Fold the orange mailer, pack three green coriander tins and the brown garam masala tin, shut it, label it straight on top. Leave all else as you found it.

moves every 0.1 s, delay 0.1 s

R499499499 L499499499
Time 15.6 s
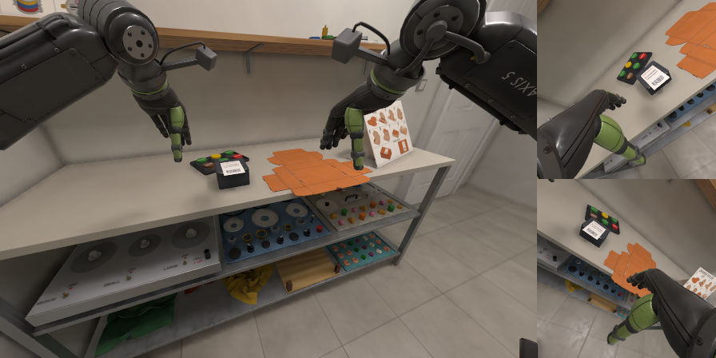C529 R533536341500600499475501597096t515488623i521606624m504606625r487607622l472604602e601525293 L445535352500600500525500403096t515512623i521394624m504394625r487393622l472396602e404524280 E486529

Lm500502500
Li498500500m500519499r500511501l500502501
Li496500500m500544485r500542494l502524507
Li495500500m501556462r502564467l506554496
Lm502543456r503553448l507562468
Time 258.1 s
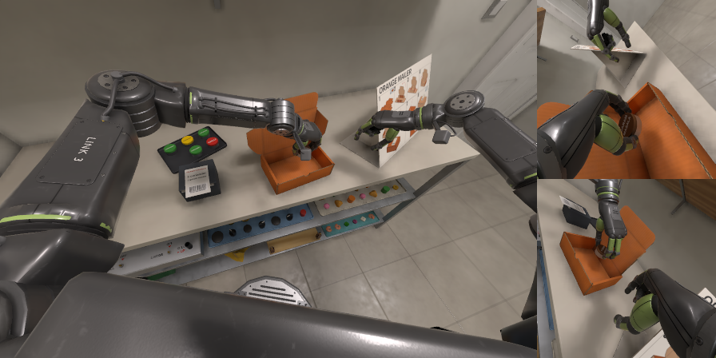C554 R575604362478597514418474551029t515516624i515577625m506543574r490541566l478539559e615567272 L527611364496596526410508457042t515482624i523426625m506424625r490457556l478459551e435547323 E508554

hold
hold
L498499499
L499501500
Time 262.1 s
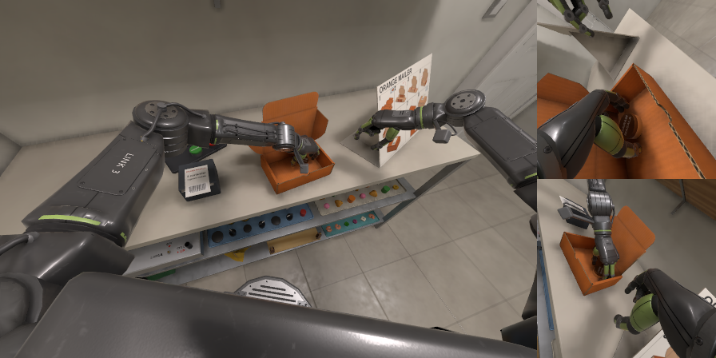C554 R575604362478597514418474551029t515516624i515577625m506543574r490541566l478539559e615567272 L529632371497596527410509457070t515496624i523411626m507411626r490460565l478461559e442560323 E508554

L499471497
L500462493
L494458486e490472500
L484461479
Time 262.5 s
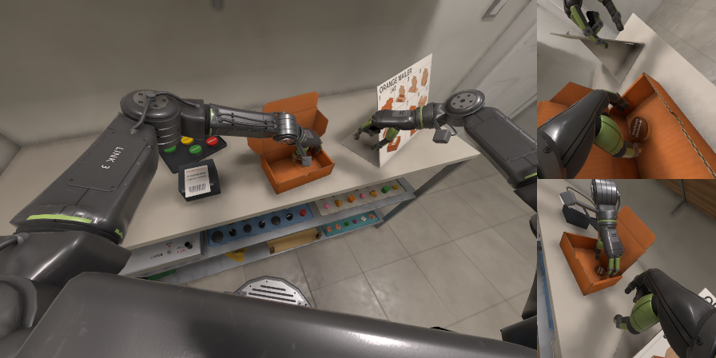C554 R575604362478597514418474551029t515516624i515577625m506543574r490541566l478539559e615567272 L529622370497596527410509457070t515496624i523411626m507411626r490460566l478461559e440553323 E508554

L471472474
L459486470
L453495469
L452498469e453495486
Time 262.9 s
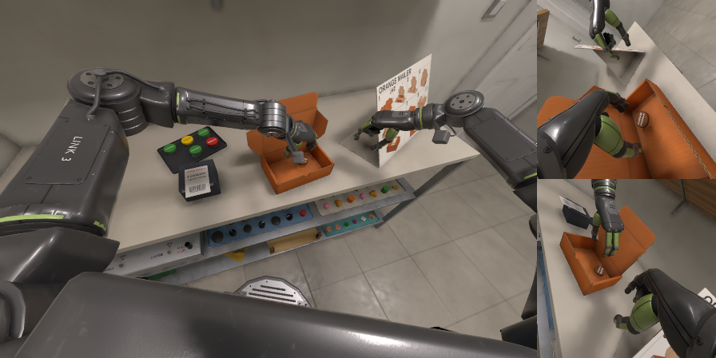C554 R575604362478597514418474551029t515516624i515577625m506543574r490541566l478539559e615567272 L518610359497596527410509457070t515496624i523411626m507411626r490460566l478461559e425545321 E508554

L453498469
L453498469
L451498472499498500500
L449498477497495499500
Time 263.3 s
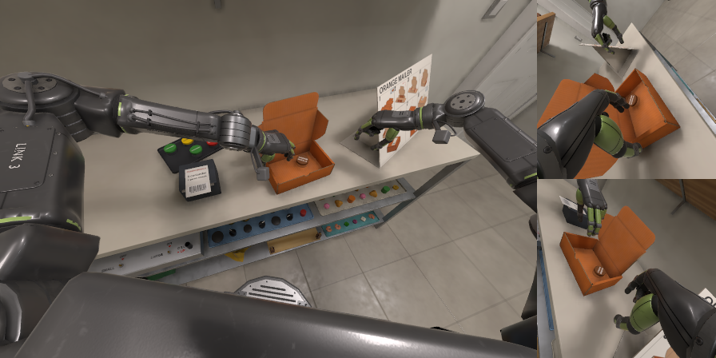C554 R576604362478597514418474551029t515516624i515577625m506543574r490541566l478539559e615567272 L498609346497596527410510457070t515496624i523411626m507411626r490460566l478461559e405544314 E508554

L447497487494490496500
L446496499492484493500e456502461
L449496511490480492500e466501465
L456496519489478491500e476502472
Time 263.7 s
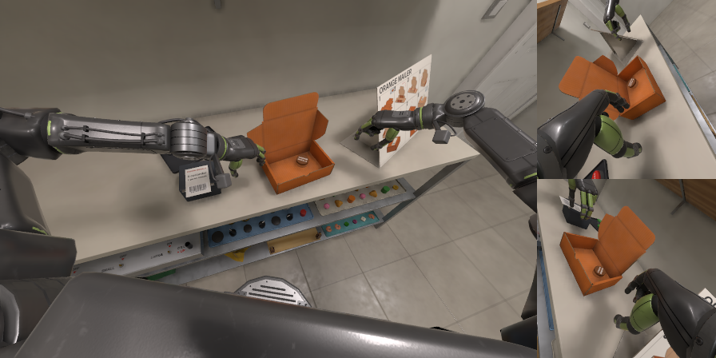C554 R576604363478597514418474551029t515516624i515577625m506543574r490541566l478539559e615567272 L476608341500598520418512444070t515496624i523411626m507411626r490460566l478461559e385546299 E508554

L459496526489476491500e484502479
L458496530489476491500
L457496532491478492500
L457498534494481494500
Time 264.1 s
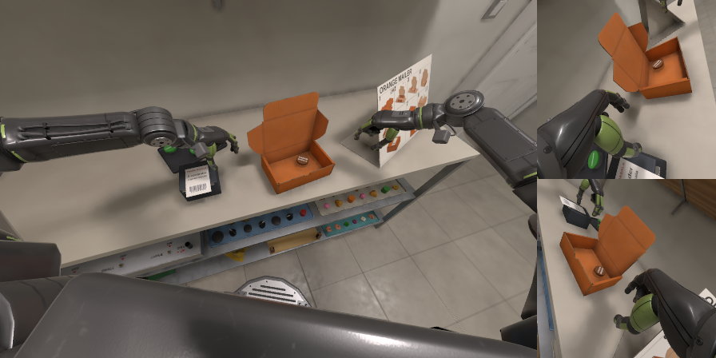C554 R576604363478597514418474551029t515516624i515577625m506543574r490541566l478539559e615567272 L458606351510599505444510418070t515496624i523411626m507411626r490460566l478461559e376546288 E508554

L458500535496485497500
L459501536498488499500
L461501537500489500500
L462501537501490500500e506498509
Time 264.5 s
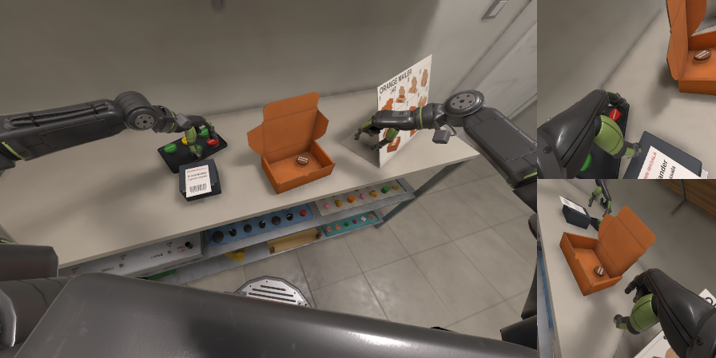C554 R576604363479597514418474551029t515516624i515577625m506543574r490541566l478539559e615567272 L440606366516599501466507406070t515496624i523411626m507411626r490460566l478461559e375548286 E508554

L462504535501491500500
L464508533501492501500
L473516525500494501500
L488524512500497500500
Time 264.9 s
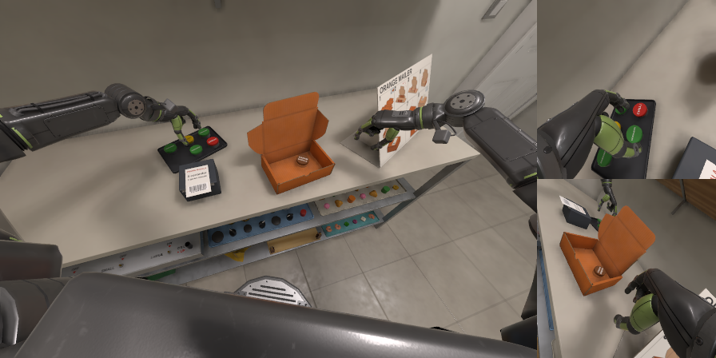C554 R576604363479597514418474551029t515516624i515577625m506543574r490541566l478539559e615567272 L423608382515599504479507402070t515496624i523411626m507411626r490460566l478461559e377548289 E508554

L497522502501499500500
L500510498
hold
L501498498
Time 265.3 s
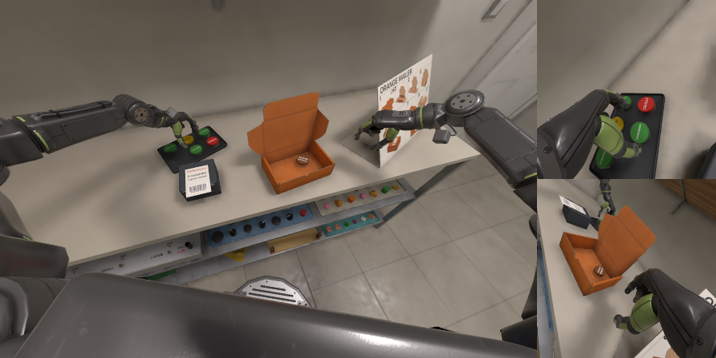C554 R576604362479597514418474551029t515516624i515577625m506543574r490541566l478539559e615567272 L420617385515599504482507402070t515496624i523411626m507411626r490460566l478461559e379551292 E508554

hold
hold
L501499499
L502499499
L502499499
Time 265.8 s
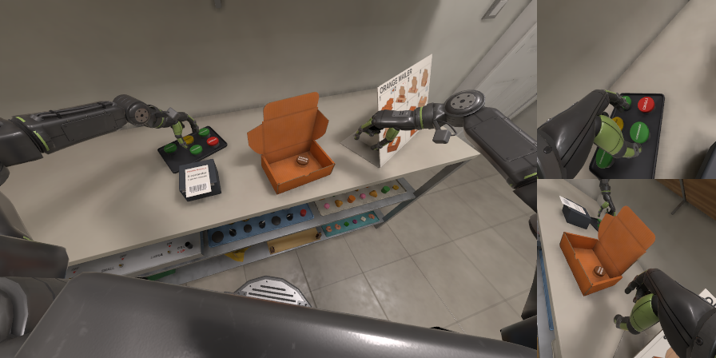C554 R576604362479597514418474551029t515516624i515577625m506543574r490541566l478539559e615567272 L420617385515599504482507402070t515496624i523411626m507411626r490460566l478461559e379551292 E508554

hold
hold
L501510499500497500500
L501521500500495500500
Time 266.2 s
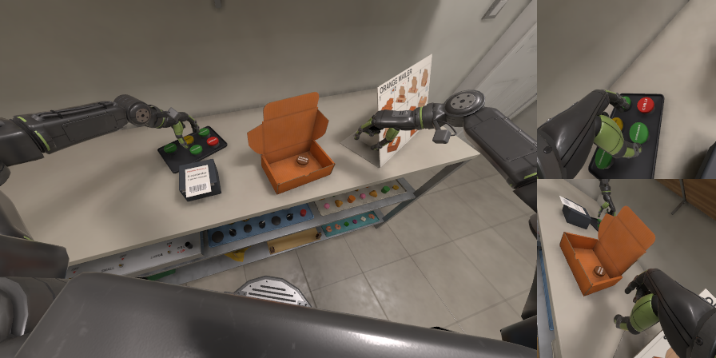C554 R576604362479597514418474551029t515516624i515577625m506543574r490541566l478539559e615567272 L420617385515599504482507402070t515496624i523411626m507411626r490460566l478461559e379551292 E508554

L500525499500496500500e506505509
L500523499
L501521499
L500518499
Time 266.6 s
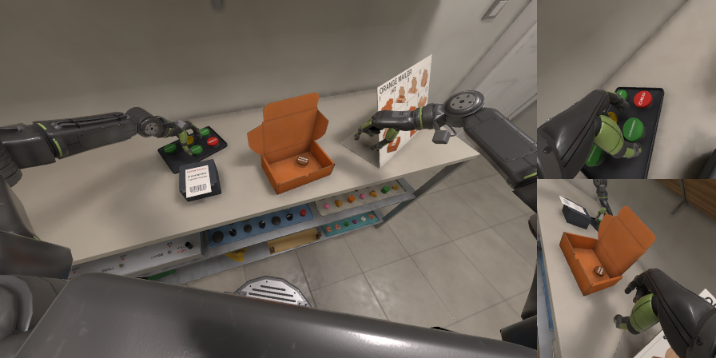C554 R576604363479597514418474551029t515516624i515577625m506543574r490541566l478539559e615567272 L420627385515599505487507401070t515496624i523411626m507411626r490460566l478461559e381553294 E508554

L500509499
hold
hold
hold
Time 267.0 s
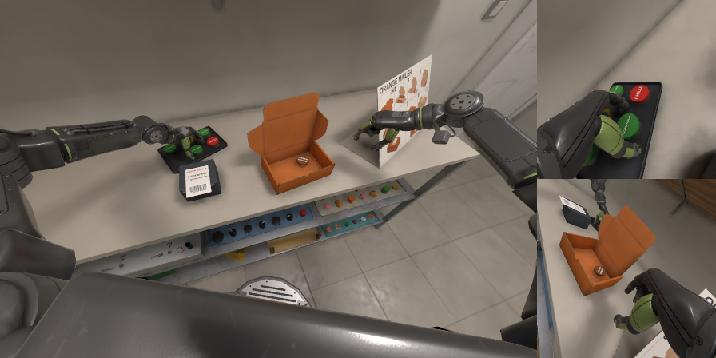C554 R576604362479597514418474551029t515516624i515577625m506543574r490541566l478539559e615567272 L420632385515599505487507401070t515496624i523411626m507411626r490460566l478461559e382556295 E508554

Lt500487500i500510500m500512500
hold
Lt500488500i500510500m500512500
Lt500491500i500510500
Lt500502500i500505500m500502500
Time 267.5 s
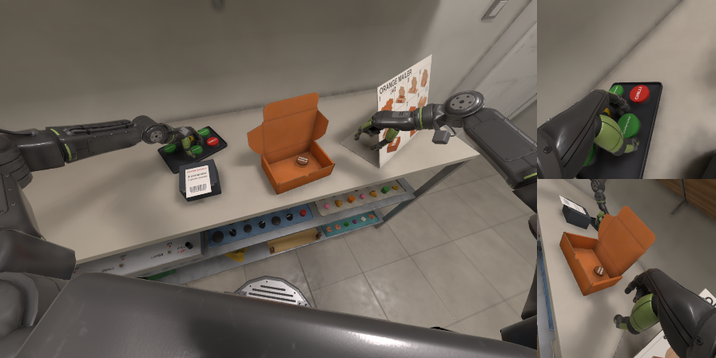C554 R576604362479597514418474551029t515516624i515577625m506543574r490541566l478539559e615567272 L420632385515599505487507401048t515485624i523420626m507422626r490460566l478461559e382556295 E508554

Lt500502500i500501499
Lt501494499i500502499m500506498r500500499l500500499
Lt501485498i499506499m499509498r500500497l501500497
Lt501479497i499509499m499510497
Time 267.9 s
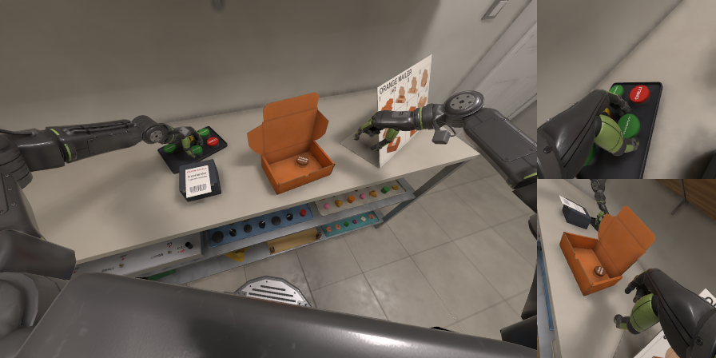C554 R576604362479597514418474551029t515516624i515577625m506543574r490541566l478539559e615567272 L420632385515599505487507401046t515485624i524425625m507424626r490460566l478461559e382556295 E508554

Lt501481497r500500497
Lt501480496i499510498m500513497r500500497l501500498
Ll500500498
Lt500480496r500500497l500500498
Lm500512497r500500497l500500498
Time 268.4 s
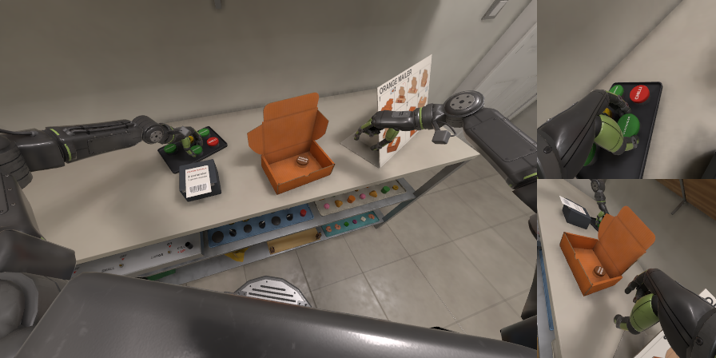C554 R576604362479597514418474551029t515516624i515577625m506543574r490541566l478539559e615567272 L420632385515599505487507401042t516483624i523427625m506425625r490460561l479461555e382556295 E508554

hold
L501491499t500481496i500508499m500511497r500499497l500499498
L500477499
L500461499t500482497i499507499l500499498
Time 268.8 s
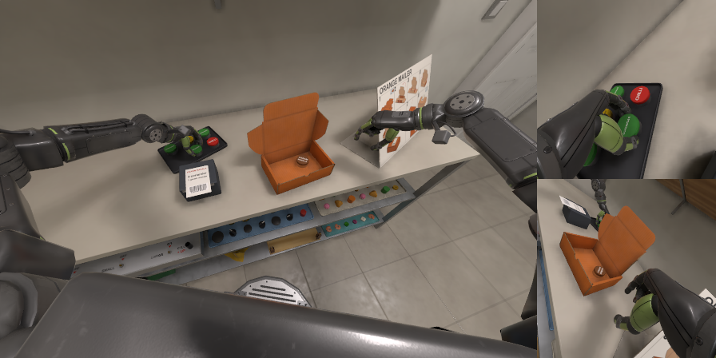C554 R576604362479597514418474551029t515516624i515577625m506543574r490541566l478539559e615567272 L420630385515599505487507401042t515483624i524427625m506425626r491460558l479460553e381555295 E508554

L501450498t500483497m500510497r499499499l500499499
L508452491500502500500l500499499e494483491
L520463479500505500500t500484497i499506499r499498499
L530476470500507500500
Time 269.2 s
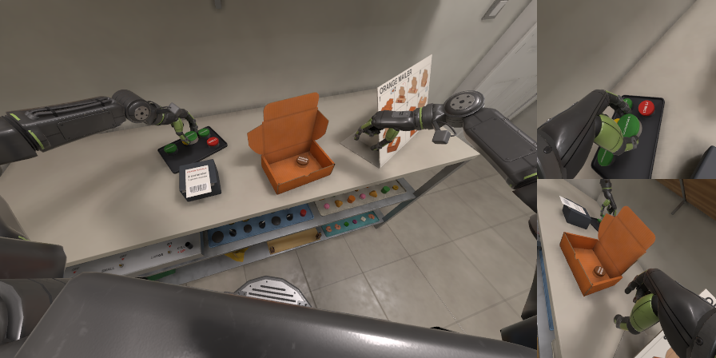C554 R576604362479597514418474551029t515516624i515577625m506543574r490541566l478539559e615567272 L423611383515599505485507401042t515483624i523427625m506425625r490459556l478459551e378549291 E508554

L536487464500509500500m500509498
L539495462500510500500
L540497461499510500500
L540497461499511500500e500498500
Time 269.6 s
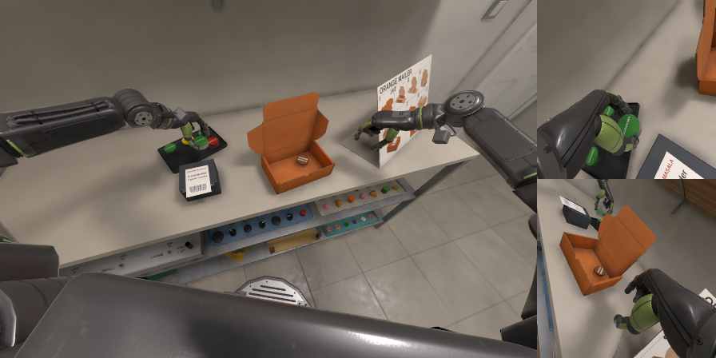C554 R576604363479597514418474551029t515516624i515577625m506543574r490541566l478539559e615567272 L438606368515599503472508404042t515483624i523427625m506425626r490458556l478459551e375547286 E508554

L541498463500513500500e503496504
L542499465500514499500e506495508
L543501465499516499500t500485498
L544502467500517500500
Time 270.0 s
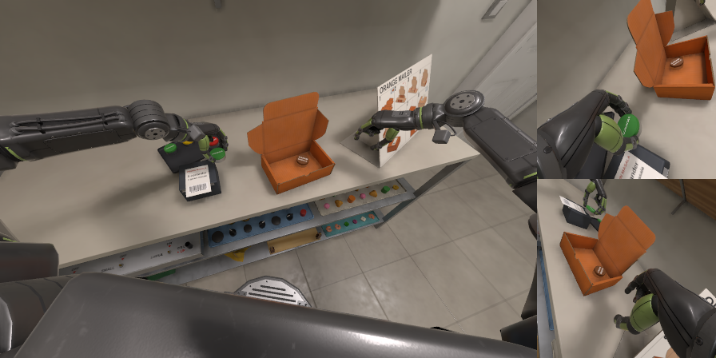C554 R576604363479597514418474551029t515516624i515577625m506543574r490541566l478539559e615567272 L457606352516599500454508412042t515483624i523427625m506425626r490458556l478459551e376546287 E508554

L546504470500518500500
L549504476499518500500
L551503484499516499500
L552502493500512499500e537495535
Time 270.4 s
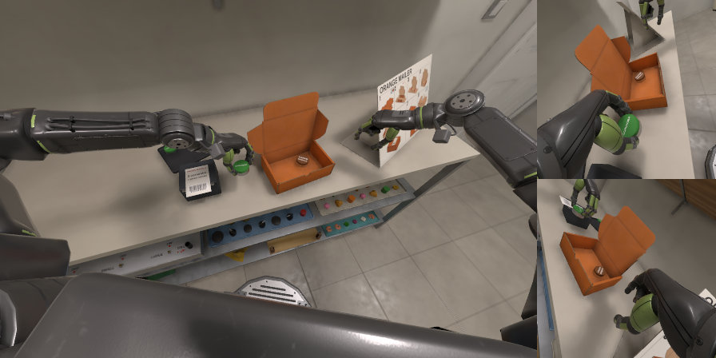C554 R576604363479597514418474551029t515516624i515577625m506543574r490541566l478539559e615567272 L477608341515599495432507427042t514483624i523427625m506425626r490458556l478459551e383545297 E508554

L553502503500507500500
L553501511500503500500
L552501515
L550501518501500499500
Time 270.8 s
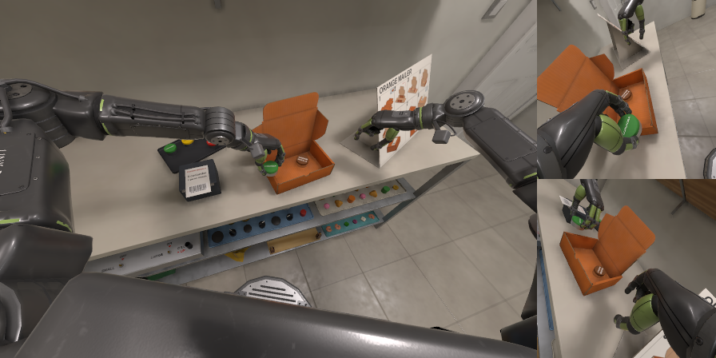C554 R576604363479597514418474551029t515516624i515577625m506543574r490541566l478539559e615567272 L500609343514599494425506434042t514483624i523427625m506425626r490458556l478459551e400544311 E508554

L549500519e551503521
L549501519e552502517
L549500519e552504513
L544501517e548507509
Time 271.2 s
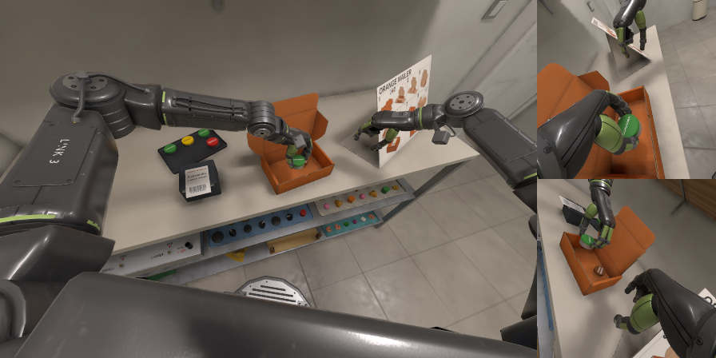C554 R576605362478597514418474551029t515516624i515577625m506543574r490541566l478539559e615567272 L522610352514599494425506434042t514483624i523427625m506425626r490458556l478459551e422546321 E508554

L535499514e539506505
L521499510e525504502
L507499504
hold
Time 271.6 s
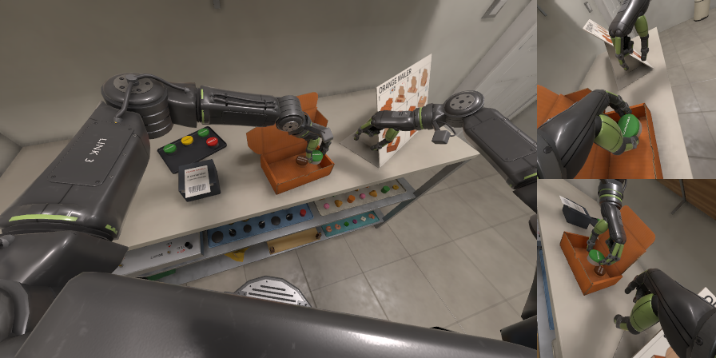C554 R575604362478597514418474551029t515516624i515577625m506543574r490541566l478539559e614567272 L536611357514599494425507434042t514483624i523427625m506425626r490458556l478459551e438548323 E508554

hold
hold
hold
hold
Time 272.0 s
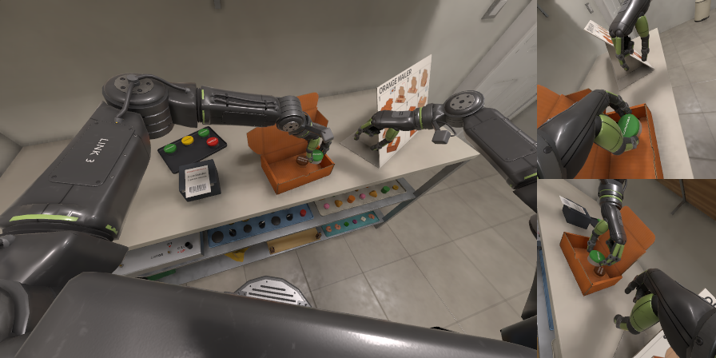C554 R576604362479597514418474551029t515516624i515577625m506543574r490541566l478539559e615567272 L536611357515599494426507434042t514483624i523427625m506425626r490458556l478459551e439548323 E508554

L498499499
L497498499
hold
hold
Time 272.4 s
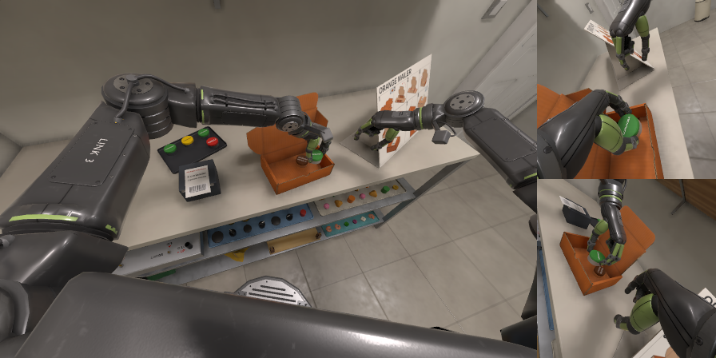C554 R575604362478597514418474551029t515516624i515577625m506543574r490541566l478539559e615567272 L535611357515599494426507434042t514483624i523427625m506425626r490458556l478459551e438548323 E508554

L499499499
L499501499
L498513500
L498525501
L498533502
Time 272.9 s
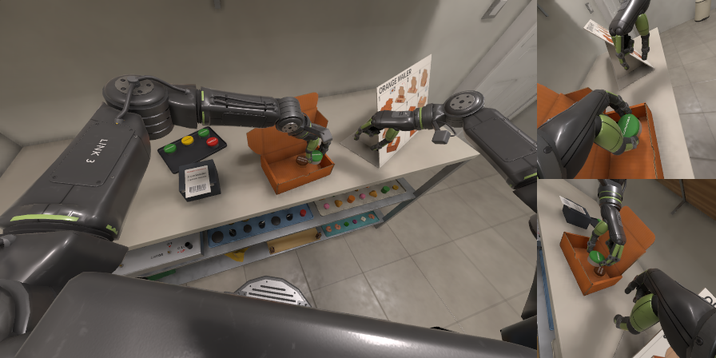C554 R575604362478597514418474551029t515516624i515577625m506543574r490541566l478539559e615567272 L535613358515599494426507434042t514483624i523427625m506425626r490458556l478459551e438549323 E508554

L498534502
L498531500e505519499
L498524499e505515499
L498517500e504510499
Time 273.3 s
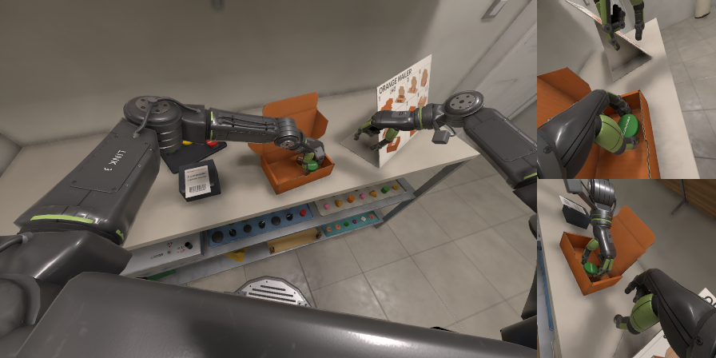C554 R575604362478597514418474551029t515516624i515577625m506543574r490541566l478539559e615567272 L535628359514599494426507434042t514483624i523427625m506425626r490458556l478459551e440558323 E508554

L497511503
L497504504
L496501504
L496501503
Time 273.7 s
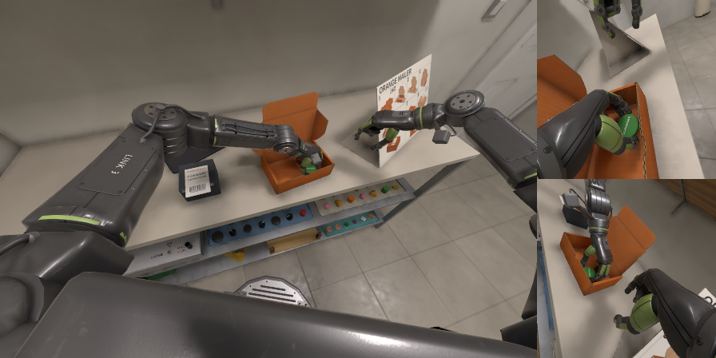C554 R575604362478597514418474551029t515516624i515577625m506543574r490541566l478539559e615567272 L534632360515599494426507434042t515484625i523427625m506425626r490458556l478459551e441561323 E508554

hold
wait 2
L499499499
hold
Lt499485498m501508498
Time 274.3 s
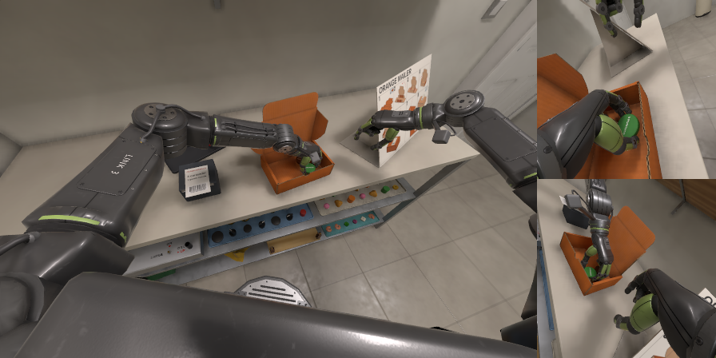C554 R575604363478597514418474551029t515516624i515577625m506543574r490541566l478539559e615567272 L534632361515599494426507434042t515484625i523427625m506425626r490458556l478459551e441561323 E508554

hold
hold
hold
L499499499
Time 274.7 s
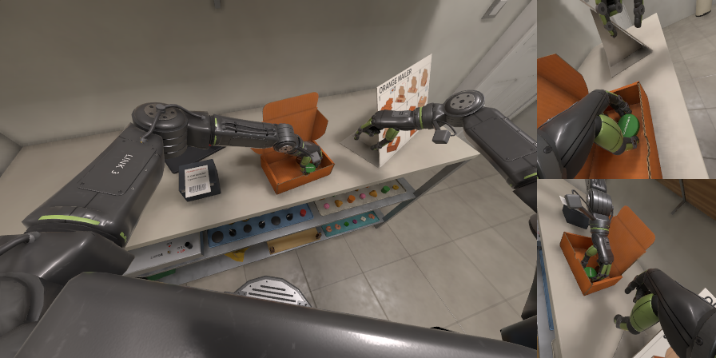C554 R575604362478597514418474551029t515516624i515577625m506543574r490541566l478539559e615567272 L534632361514599494426507434042t515484625i524427625m507425626r490458556l478459551e441561323 E508554

hold
Lt499490498i499504499m500506499
Lt500497500i500501500m500502500
Lt500501500i500499500m500499500
Lt500503500i500496500m500497500
Lt500505500i500493500m500494500
Lt500514500i500483500m500484499r500502503l500501504
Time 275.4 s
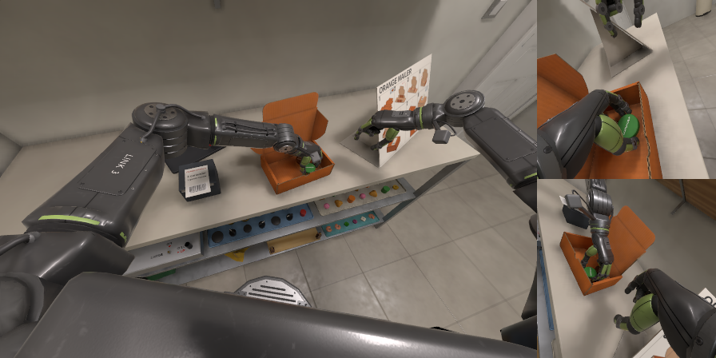C554 R575604362478597514418474551029t515516624i515577625m506543574r490541566l478539559e615567272 L534632361514599494426507434046t515486625i524426625m507423626r490458556l478459551e441561323 E508554

Lt500510500i500487500m500488499r500502506l500501503
Lr500501505l501502506
Lt501500500r500500503l501501504
Lr500500502l500500503
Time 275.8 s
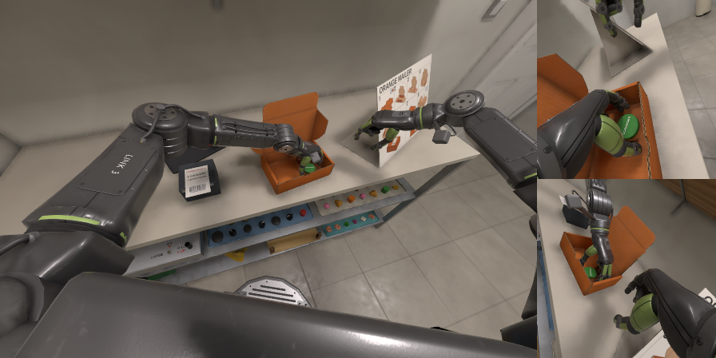C554 R575604362478597514418474551029t515516624i515577625m506543574r490541566l478539559e615567272 L534632361514599494426507434071t514497625i524411625m507410625r490459561l478460555e441561323 E508554

Lr500500502l500500502
Lm499501500r500500502
Lr500500502
Lr500500502l501500501
Lr500500502
L498497499
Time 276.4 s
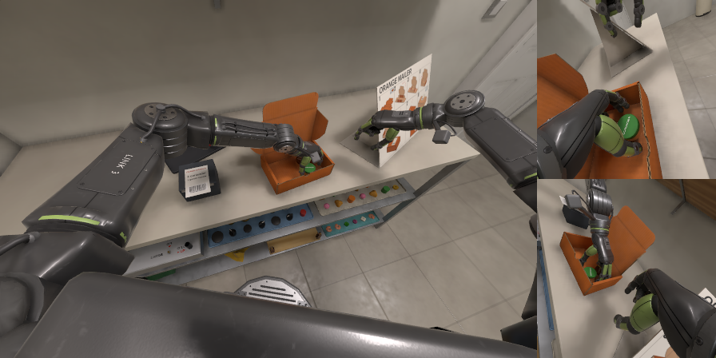C554 R575604362478597514418474551029t515516624i515577625m506543574r490541566l478539559e615567272 L534632361515599494426507434070t515496625i524411625m506411625r490459565l478461559e441561323 E508554

L497489499500501500500
L497479498
L499467495
L498460491
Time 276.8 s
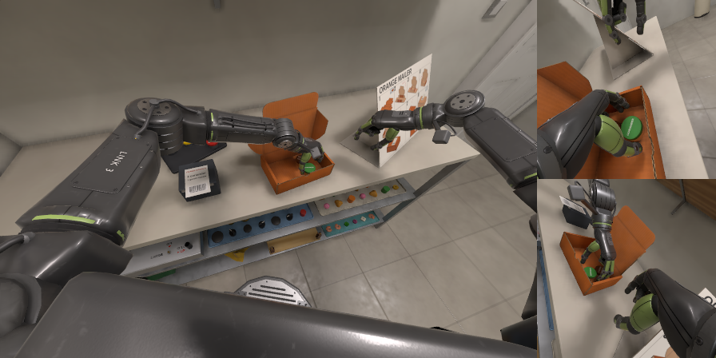C554 R575604362478597514418474551029t515516624i515577625m506543574r490541566l478539559e615567272 L534627361514599494425507434070t515496625i524411625m506411625r490459566l479461559e440558323 E508554

L489460486e484473499
L476466481
L462480479
L453492480
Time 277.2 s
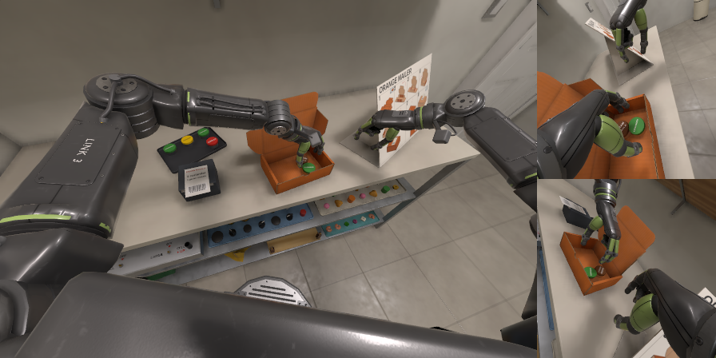C554 R575604362478597514418474551029t515516624i515577625m506543574r490541566l478539559e615567272 L527611354515599495425508434070t515496625i524411625m506411625r490459566l479461559e432547323 E508554

L449498481
L450498480e455494484
L451498480e454494480
L451498480
